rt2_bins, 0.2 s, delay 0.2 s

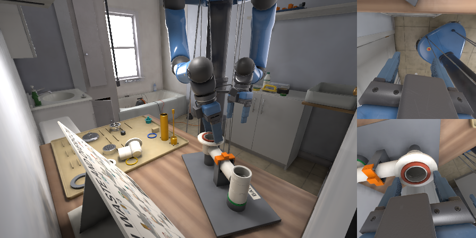R 527 75 991, -13 22 -97, -86 -51 0, 72. L 308 155 970, 11 -3 -99, -64 -77 -5, 70. Base. Camera 1064 120 1268, -88 -28 -39, -30 95 -1

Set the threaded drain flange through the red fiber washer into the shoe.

0 125 111 149 139 100 137 60 128 128 128 128 128 128 65 128 128 128
